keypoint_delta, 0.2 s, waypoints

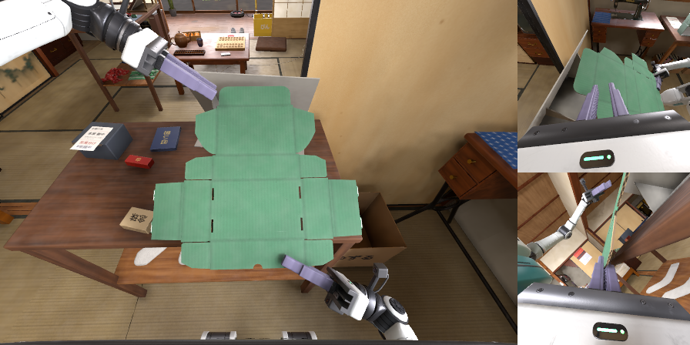R 67 499 149, -89 -27 38, -1 82 57, 3. L -115 247 461, 78 63 3, 17 -16 -97, 26. Base. Head 0 50. Camera 1276, 0 77 64, 100 0 0

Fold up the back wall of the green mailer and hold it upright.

R500500500500503502500495497 L480522486511479487511492484 B500500500 E499500
